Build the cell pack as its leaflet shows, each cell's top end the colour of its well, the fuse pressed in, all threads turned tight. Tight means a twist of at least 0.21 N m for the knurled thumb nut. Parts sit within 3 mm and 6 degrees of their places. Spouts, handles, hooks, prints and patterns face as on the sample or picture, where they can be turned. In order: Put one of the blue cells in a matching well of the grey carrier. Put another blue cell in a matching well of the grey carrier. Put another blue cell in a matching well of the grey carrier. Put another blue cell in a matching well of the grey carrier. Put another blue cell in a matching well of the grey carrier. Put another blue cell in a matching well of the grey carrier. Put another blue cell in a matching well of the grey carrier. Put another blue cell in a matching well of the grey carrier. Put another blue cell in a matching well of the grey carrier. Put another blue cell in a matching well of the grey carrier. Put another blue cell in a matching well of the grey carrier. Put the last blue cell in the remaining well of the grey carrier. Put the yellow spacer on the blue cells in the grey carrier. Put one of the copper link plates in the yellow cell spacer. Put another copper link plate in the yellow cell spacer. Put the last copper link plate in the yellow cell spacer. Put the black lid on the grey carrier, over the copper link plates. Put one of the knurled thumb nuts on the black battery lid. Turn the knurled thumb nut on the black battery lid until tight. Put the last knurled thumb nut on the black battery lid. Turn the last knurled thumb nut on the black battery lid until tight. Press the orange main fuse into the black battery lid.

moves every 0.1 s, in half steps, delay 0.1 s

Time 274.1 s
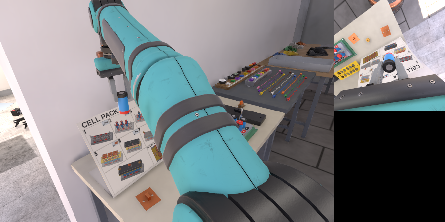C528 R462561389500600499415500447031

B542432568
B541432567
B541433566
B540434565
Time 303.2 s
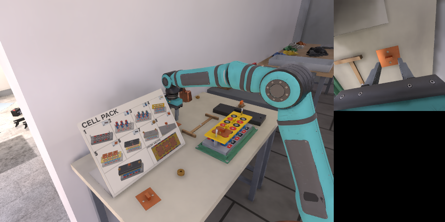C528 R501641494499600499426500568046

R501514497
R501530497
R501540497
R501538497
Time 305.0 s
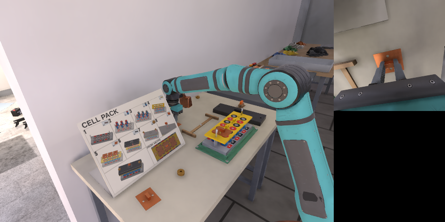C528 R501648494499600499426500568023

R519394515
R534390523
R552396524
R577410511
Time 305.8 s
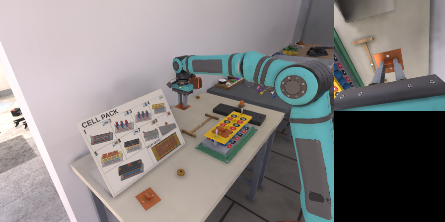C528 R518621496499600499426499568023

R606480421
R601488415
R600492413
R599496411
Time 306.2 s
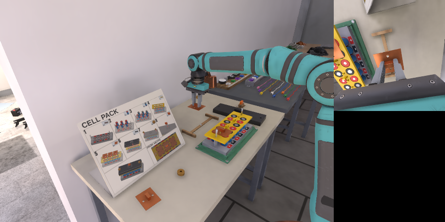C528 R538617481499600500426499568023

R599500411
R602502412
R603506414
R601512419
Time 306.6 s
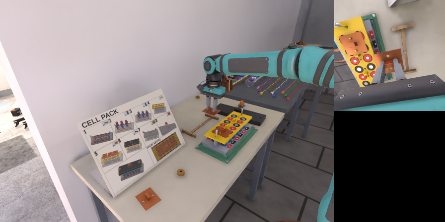C528 R555617466499600500426499568023

R592518428
R570524448
R544526467
R522520485
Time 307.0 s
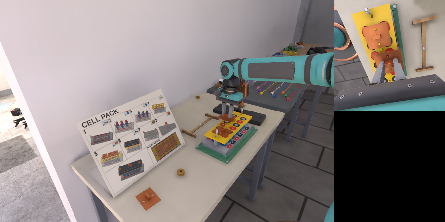C528 R569621455499600500426499568023

hold
hold
hold
R502504499
R502514499
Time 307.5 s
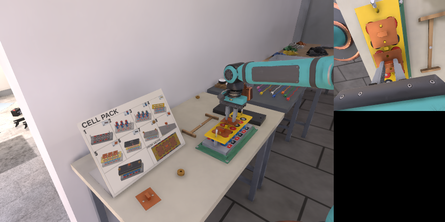C528 R571623454499600499426500568023

R502520499
R500522500
R499518498
R501516497
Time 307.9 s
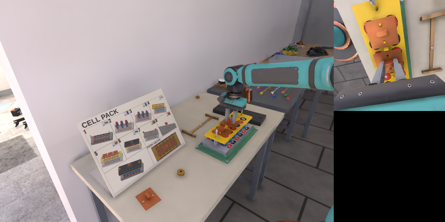C528 R571627454499600499426500568023

R501510497
hold
hold
hold
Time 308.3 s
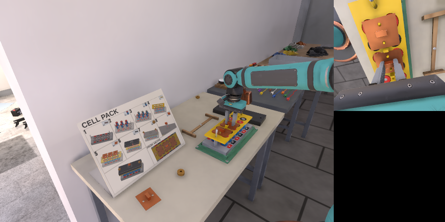C528 R571629454499600499426500568023

R502498499500500500512
hold
hold
hold
R499486498
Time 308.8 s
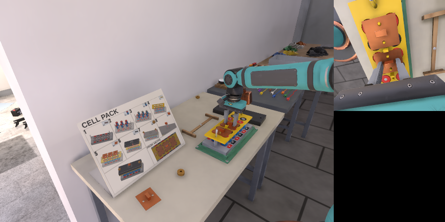C528 R571629454499600499426500568035

R498466496
R482446482500502500500
R457440459500504500500
R430446434500504500511
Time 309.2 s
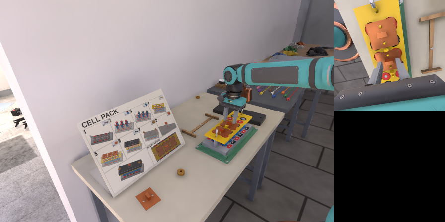C528 R569623453499600499427500568035

R413460418500504500500
R405472411500504500500
R401482408501504502500
R400486406501504502500
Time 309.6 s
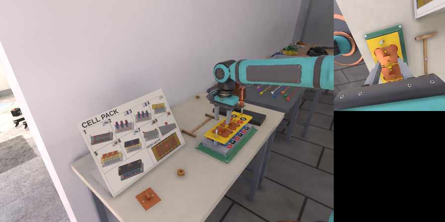C528 R553616438500600500429500570046

R400490406499504503500
R400492406498504501500
R400494406498504501500
R400496406498504501500
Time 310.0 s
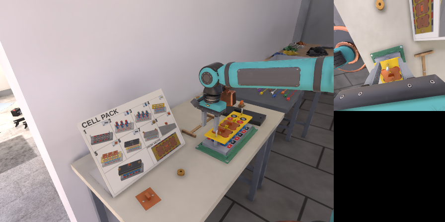C528 R536615423500600500430500572046

R400498406498506501500
R400500406
R399502407498504501500
R399504407499504503500
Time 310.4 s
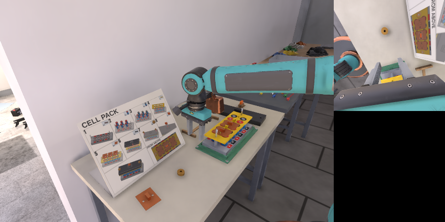C528 R518615407500600500432500574046

R401508408499504503500
R401510408499504503500
R401514408498504501500
R402522410498506501500
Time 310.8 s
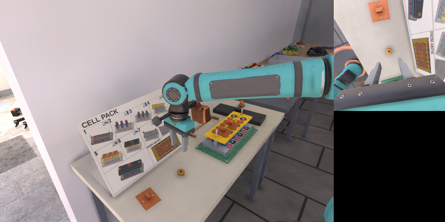C528 R501617392500600501434499575046

R402530410
R408540412498504501500
R410554417498504501500
R422570427498504501500
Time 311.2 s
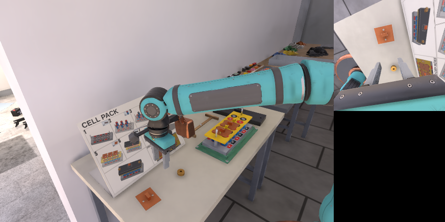C528 R485623378500600501436500577046

R435586441499504503500
R456588457499504503500
R476574474
R490548489498502501500
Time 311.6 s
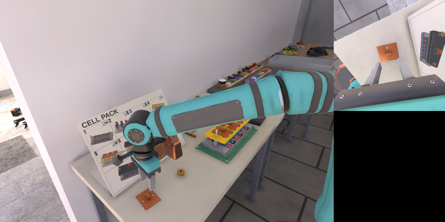C528 R475637369499600500438499579046

R498524496
hold
hold
hold
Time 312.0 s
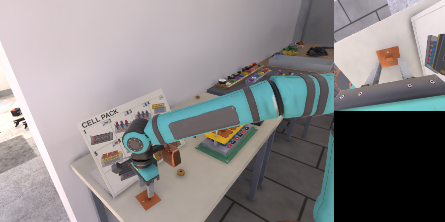C528 R475641369499600500439500579046

hold
hold
R503496501
R505496502
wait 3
R502498499
hold
R502506499
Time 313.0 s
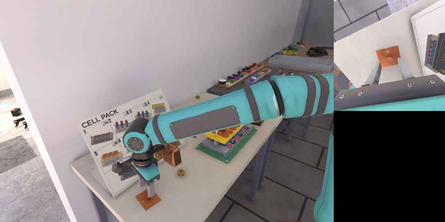C528 R475641369499600500439500579046

R502522499
R502536499
R504540498
R504534498
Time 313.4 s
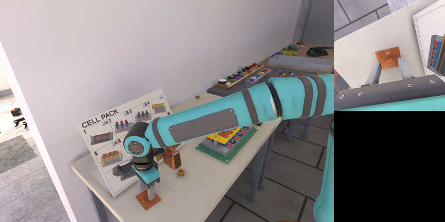C528 R475645369499600500439500579046

R502524499
R502516499
hold
hold
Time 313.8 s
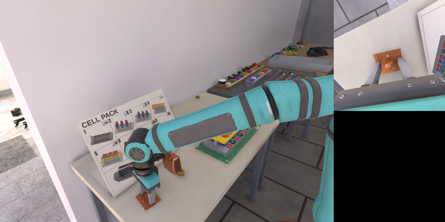C528 R475650369499600500439500579046

hold
R503496501500500500460
R503496501500500500460
R503496501500500500460
hold
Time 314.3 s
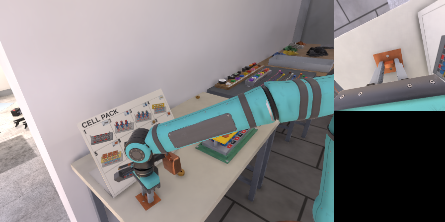C528 R475650369499600500439500579023

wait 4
R504472500
R506444504
R517406512501498502500
R529386523500496500500
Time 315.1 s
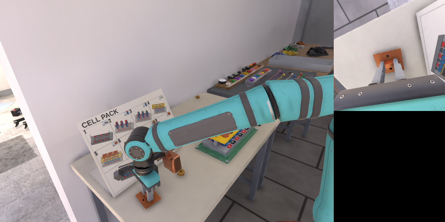C528 R476645369499600500439500579023

R547378541
R563386556500496500500
R578404573500496500500
R589422581500496500500
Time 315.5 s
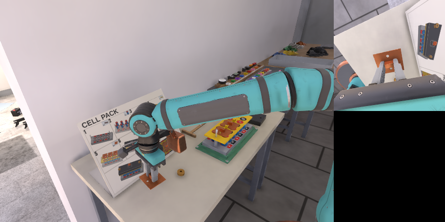C528 R483626376499600500437500577023

R597440588500496500500
R601452593502496499500
R605464595502496499500
R608474596502496499500
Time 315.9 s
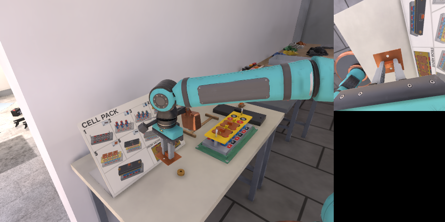C528 R499615391499600499435500576023

R608484598502496499500
R609488600502496499500
R609494600502496499500
R608496598502496499500
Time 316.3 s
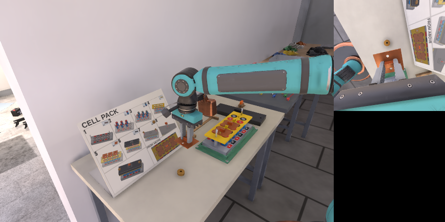C528 R518613408499600499433500574023

R608498598502496499500
R607500599502496499500
R608500601
R608500601502496499500
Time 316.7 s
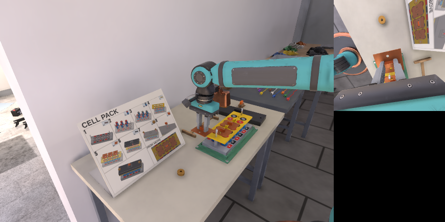C528 R536612424499600499431500572023

R608500598502496499500
R608502598502496499500
R608506598502496499500
R608508601
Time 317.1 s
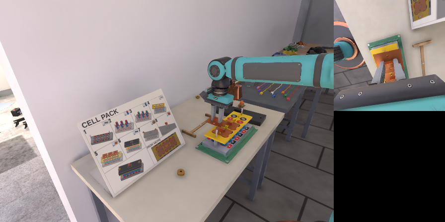C528 R554613441498600499429499571023

R607512599501496497500
R607514599501496497500
R602524595
R594532587502496499500
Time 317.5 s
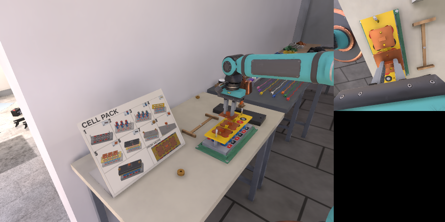C528 R570614455499600499428500569023

R572542565
R546542540
R522530518
R507516505
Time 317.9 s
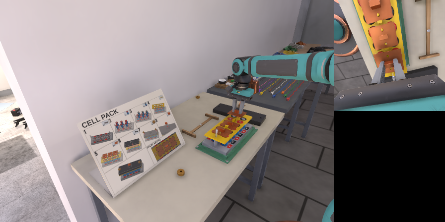C528 R584622468499600499427500568023

hold
hold
hold
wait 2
R499496498
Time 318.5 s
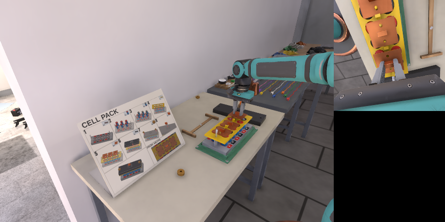C528 R584623468499600499427500568023

R498496496
hold
hold
R499498498
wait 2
R501506497
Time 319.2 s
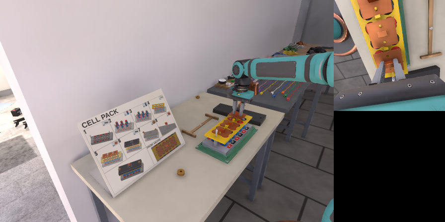C528 R584623468499600499427500568023

R501514497
R502520499
R502520499
R501520497
